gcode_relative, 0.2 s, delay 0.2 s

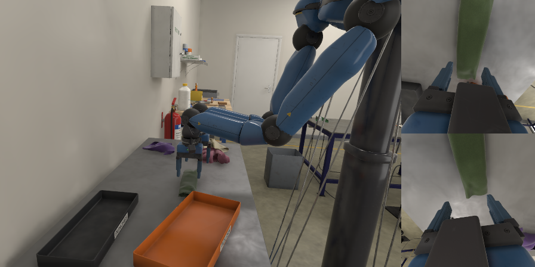R 499 -206 69, 0 0 -100, 100 -2 0, 86. L 520 -34 68, 0 0 -100, -100 3 0, 70. Base. Camera 442 892 469, 4 -97 -24, -100 -6 5

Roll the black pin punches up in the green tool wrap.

T1 G91 G1 X3.7 Y3.9 Z-2.2
T2 G91 G1 X-3.5 Y17.1 Z-4.1 A0.0 B0.0 C0.0 S86.2
